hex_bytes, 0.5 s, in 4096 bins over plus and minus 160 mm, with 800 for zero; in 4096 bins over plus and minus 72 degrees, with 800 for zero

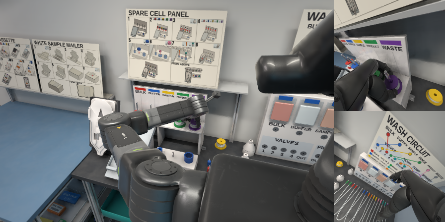R 547 222 508, 0 100 0, 32 0 95, 96, tips 15 -12 123, 21 106 124, 4 106 125, -13 107 122, -28 104 102. L 114 576 815, 26 94 23, 49 8 -87, 37, tips 15 -18 125, 24 -69 126, 6 -69 125, -10 -43 56, -22 -42 51. Base. Camera 1567, -1 53 85, 100 2 0

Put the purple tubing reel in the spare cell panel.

80080080080080080000080080080080080080080080080080080080080080080082182169980080080074E7FE95C82E80F6F181C8077048238057FA82B805813814800800800
